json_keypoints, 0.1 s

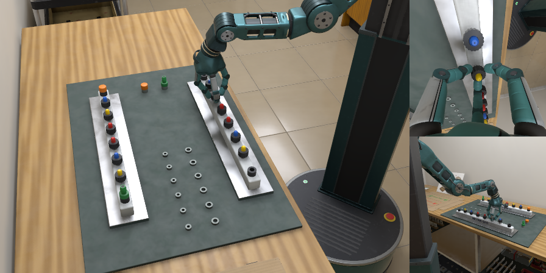R 386 -409 943, -3 17 -98, -19 97 18, 27, tips 0 -21 153, 20 12 153, -19 11 153. Base. Camera 1406 199 1804, -64 -40 -66, -54 84 0
{"arm": {"points": [389.8, -430.3, 1060.7, 390.3, -432.2, 938.4, 381.4, -386.5, 946.8], "thumb": [0.0, -20.8, 152.9], "index": [20.1, 11.6, 152.5], "middle": [-18.9, 10.9, 153.1]}, "base": [0.0, 0.0, 0.000]}

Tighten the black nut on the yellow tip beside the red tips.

{"arm": {"points": [378.4, -428.7, 1060.5, 380.7, -421.8, 939.9, 389.5, -395.0, 945.0], "thumb": [0.0, -10.8, 147.9], "index": [4.1, 2.6, 145.5], "middle": [-1.9, 1.9, 145.1]}, "base": [0.1, 0.0, 0.000]}
